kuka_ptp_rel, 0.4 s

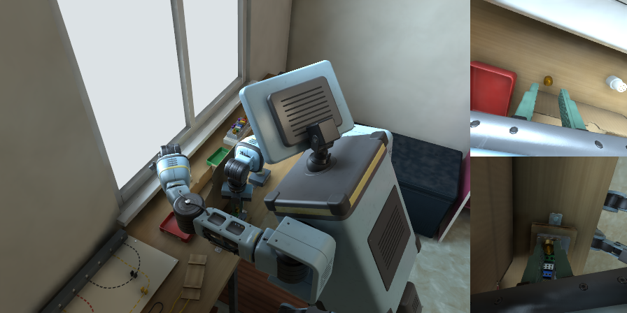R joints 109 12 -87 107 79 -94 157, 407 14 842, 0 -1 -100, -90 -44 0, 17. L joints 115 8 -88 50 86 -89 53, 649 84 849, -1 0 -100, 20 -98 0, 34. Torso joints 366. Base. Camera -113 770 1941, 43 -61 -67, -82 -57 -1

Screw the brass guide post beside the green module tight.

R: PTP_REL {A1 0.13, A2 -0.06, A3 0.04, A4 -0.10, A5 0.27, A6 0.20, A7 -3.95}
R: GRIP(31.7)
L: PTP_REL {A1 0.01, A2 0.14, A3 0.01, A4 0.23, A5 0.00, A6 0.01, A7 0.09}
